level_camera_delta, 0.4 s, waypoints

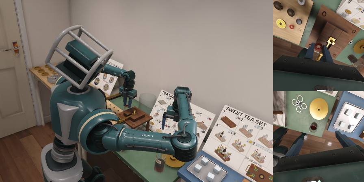R 242 622 819, 0 100 1, 96 0 -29, 110. L -10 686 1136, 0 100 0, 83 0 -56, 27. Base. Camera 907, 3 45 89, 100 -7 0

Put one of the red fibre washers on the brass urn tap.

R500500500 L540498475500524499497
